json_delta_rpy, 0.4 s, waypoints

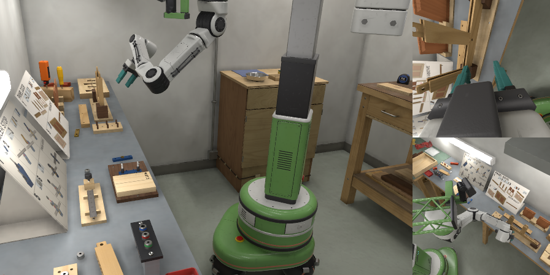R 798 35 158, 53 26 -81, -33 -81 -48, 54. Base. Camera -241 1621 622, 31 -87 -38, -94 -35 4

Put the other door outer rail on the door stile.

{"arm": {"position": {"x": -0.1, "y": 0.3, "z": 0.0}}, "base": {"forward": -17.3, "left": 38.7, "turn_left": 2.9}}
